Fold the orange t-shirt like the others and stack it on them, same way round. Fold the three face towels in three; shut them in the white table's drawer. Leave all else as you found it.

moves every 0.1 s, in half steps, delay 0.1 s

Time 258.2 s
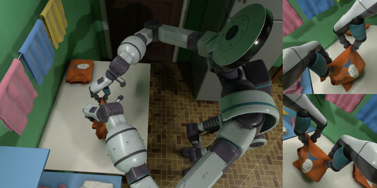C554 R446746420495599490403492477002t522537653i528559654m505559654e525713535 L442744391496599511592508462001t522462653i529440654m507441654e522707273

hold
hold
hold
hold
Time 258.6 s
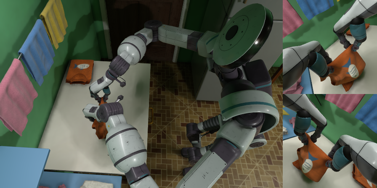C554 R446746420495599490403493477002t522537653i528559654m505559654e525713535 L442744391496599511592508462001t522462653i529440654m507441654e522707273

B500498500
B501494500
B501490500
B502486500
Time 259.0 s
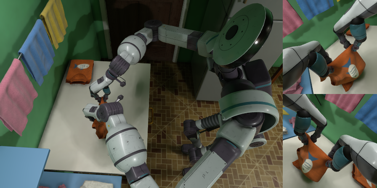C554 R446746422495599490403493477002t522537653i528559654m505559654e524713537 L442744393496599511592508462001t522462653i529440654m507441654e522707275

B502482499
B502478499
B503474500
B503471500
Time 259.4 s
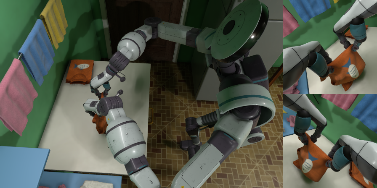C554 R445746431495599490403493477002t521537653i528559654m505559654e524713546 L442744402496599511592508462001t522462653i529440654m507441654e521707284

B504468500
B504466499
B504464500
B504463499
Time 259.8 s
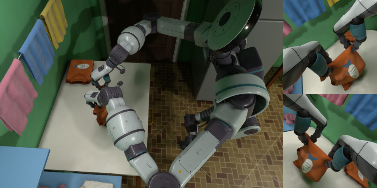C554 R445746446495599490403493478002t521537653i528559654m505559654e523713560 L441744417496599511592508462001t522462653i529440654m507441654e520707298

B504461500
B504460499
B505460500
B505461499
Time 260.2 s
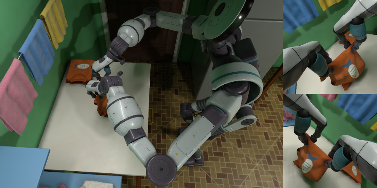C554 R444746463495599490403492478002t521537653i528559654m505559654e523713577 L440743434496599511592508462001t522462653i529440654m507441654e519707315

B504462500
B504463499
B504464500
B504466499
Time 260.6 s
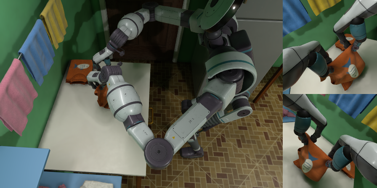C554 R443746477495599490403493478002t521537653i528559654m505559654e522713589 L439744448496599511592508462001t522462653i529440654m507441654e518707327

B504468500
B503471499
B503475500
B502479500
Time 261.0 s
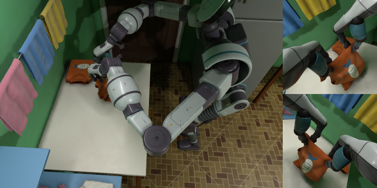C554 R442746492495599490403493478002t521537653i528559654m505559654e522713606 L438744463496599511592507462001t522462653i529440654m507441654e517707344

R501498498501500502500 B502482500
B502485500
R500500500 B501490500
B501494500
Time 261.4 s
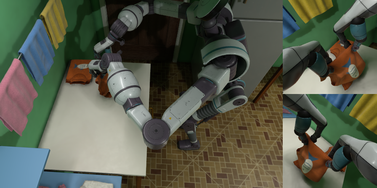C554 R442746498494599490403492478002t521537653i528559654m505560654e522713611 L438743468496599511592508462001t522462653i529440654m507441654e517707349

hold
hold
hold
hold
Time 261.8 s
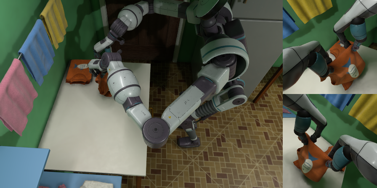C554 R442746498494599490403492478002t521537653i528559654m505560654e521713613 L438744469496599511592508462001t522462653i529440654m507441654e517707351

hold
hold
hold
hold
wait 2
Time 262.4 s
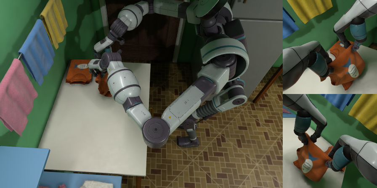C554 R442746498494599490403492478002t521537653i528559654m505560654e521713613 L438744469496599511592508462001t522462653i529440654m507441654e517707351

R495492505 L495492503
R488484509 L488484509
R479476516 L479476516501500502500
R472472520499500502500 L475472521
R467468525 L467470525501498502500
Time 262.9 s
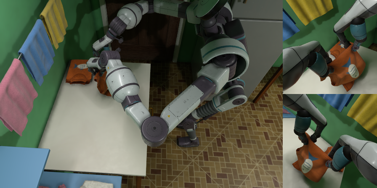C554 R439742501494599490403492478002t521537653i528559654m505560654e521710613 L435740471496599511592508462001t522462653i529440654m507441654e513705354

R464470528499500502500 L464470528501498504500
R461476531 L463476531501500504500
R459482532499500504500 L460482529501500504500
R457490532 L456492530502500506500e474492534
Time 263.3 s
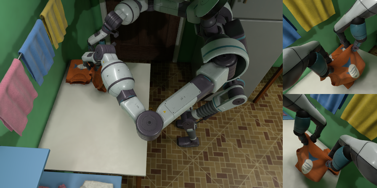C554 R432737506492599489403490478002t521537653i528559654m505560654e521708614 L428735477494599511592510462001t522462653i529440654m507441654e509704359

R455496533499500504500 L455498533e476498533
R455502533499500504500 L455504533502498506500e478504535
R455506533498500507500 L457508532503498505500
R457510532498500507500 L456510530504500507500
